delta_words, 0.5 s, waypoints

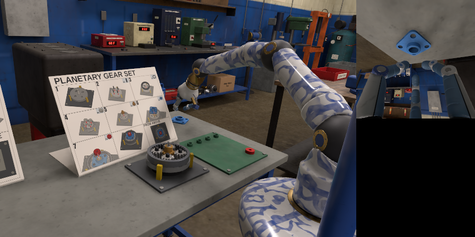R 37 376 1251, -27 80 54, -95 -31 -1, 32, tips 0 -24 146, 20 12 146, -21 12 147. Base. Camera 444, 2 33 94, 100 -7 0

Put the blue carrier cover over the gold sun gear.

R left 14 down 18 away 37 tipaway 4 ccw 1 tipleft 1i500500500m500500500 B500500500
